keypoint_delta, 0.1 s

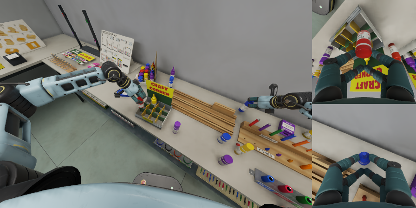R 569 480 384, 10 81 58, 99 0 -16, 16, tips 18 -15 131, 19 17 131, -19 6 128, -19 -6 128. L -80 440 403, 45 87 18, -36 -1 93, 30, tips 18 22 130, 19 -24 131, -19 -7 125, -19 7 125. Base. Camera 597, 0 78 62, 100 0 0

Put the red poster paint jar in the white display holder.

R500500500515500498486500503t500513495i500479491m500490495r500510495 L530501467508501479494500505t500487496i500520494m500502499r500498499 B500500500
